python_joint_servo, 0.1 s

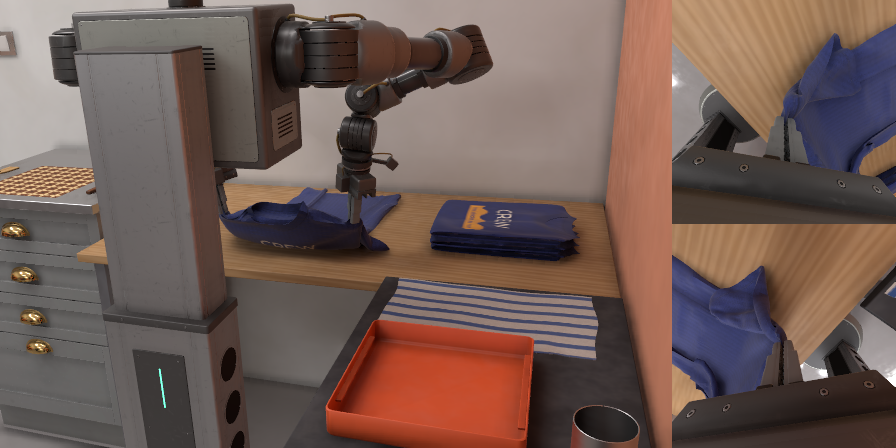R joints 87 34 -119 132 -61 -30 48, 371 -202 124, 12 12 -99, -71 -69 -17, 3. L joints 87 22 -118 130 -63 -29 57, 374 146 123, 12 -12 -99, 70 -69 17, 3. Torso joints 840. Base. Camera -1057 -637 628, 90 30 -33, 31 -95 -4
right.servo_j([1.515, 0.591, -2.078, 2.310, -1.062, -0.518, 0.830])
right.gripper.move(0.003)
left.servo_j([1.516, 0.390, -2.061, 2.262, -1.102, -0.505, 1.001])
left.gripper.move(0.003)
torso.move(0.840)
base.move(0.000, 0.000, 0.000)

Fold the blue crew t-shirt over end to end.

right.servo_j([1.506, 0.576, -2.103, 2.286, -1.041, -0.496, 0.675])
right.gripper.move(0.000)
left.servo_j([1.506, 0.385, -2.077, 2.234, -1.077, -0.470, 0.832])
left.gripper.move(0.001)
